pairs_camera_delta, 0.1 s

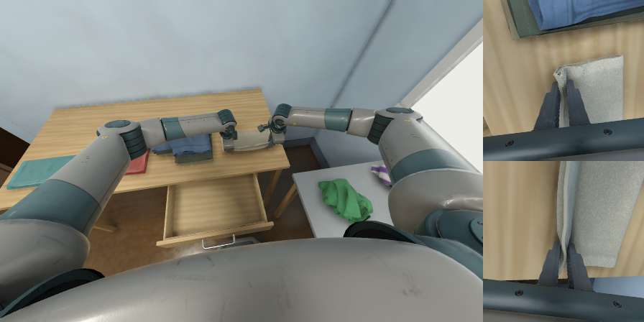R 159 -93 891, -3 35 94, -13 -93 35, 13. L -68 -66 875, -2 35 93, -13 -93 35, 13. Base. Head -9 57. Camera 1523, 0 -54 -84

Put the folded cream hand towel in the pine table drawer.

R: position x=+0 y=-17 z=-18 rotation rx=-0.6 ry=+0.0 rz=+0.0 grip=-6 | L: position x=-1 y=-19 z=-18 rotation rx=-0.6 ry=+0.0 rz=+0.0 grip=-6 | base forward=+0 left=+0 turn_left=+0.0
